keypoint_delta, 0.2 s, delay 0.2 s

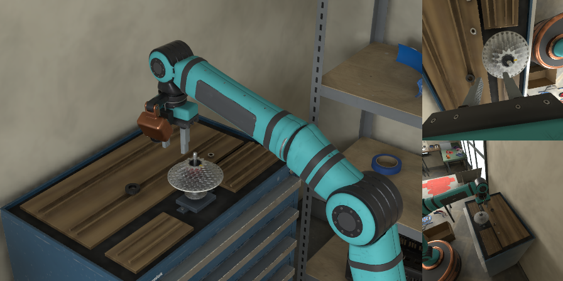R -95 907 1461, 0 100 0, 85 0 -52, 44. Camera 1073, 0 52 85, 100 1 0

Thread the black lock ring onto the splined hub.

R409569513494501489505501511
